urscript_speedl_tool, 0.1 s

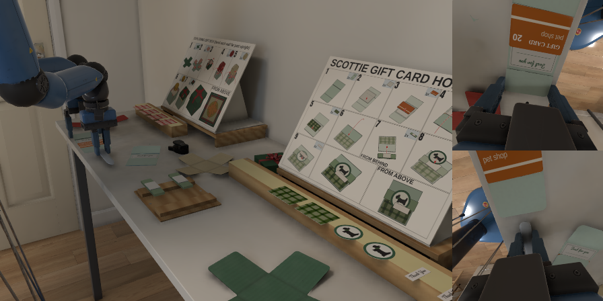R -374 431 1171, 0 100 0, 86 0 50, 19. L -487 436 1365, 0 100 -1, -86 -1 -51, 85. Base. Camera 452, 0 35 94, 100 1 0

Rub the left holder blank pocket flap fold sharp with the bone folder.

speedl(in_tool([0.000, 0.000, 0.000, 0.00, 0.00, 0.00]), a=5) # right
rq_move(231) # right
speedl(in_tool([0.006, 0.001, -0.048, 0.00, 0.00, 0.00]), a=5) # left
rq_move(34) # left
set_base([0.000, 0.000, 0.00])
